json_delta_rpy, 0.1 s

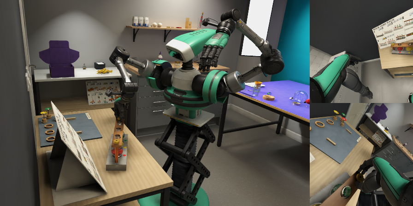R 438 -151 142, -1 0 -100, -39 -92 0, 29, tips 15 25 125, 24 69 126, 6 69 125, -10 40 66, -22 39 59. L 370 304 486, 0 0 -100, -100 0 0, 96, tips 15 12 123, 21 -106 124, 4 -106 125, -13 -107 122, -28 -104 102. Base. Camera 1289 770 656, -74 -59 -32, -64 77 5

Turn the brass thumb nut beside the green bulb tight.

{"right": {"position": {"x": 0.3, "y": 0.6, "z": -0.5}, "rotation": {"roll": -0.3, "pitch": 0.0, "yaw": 10.5}}}
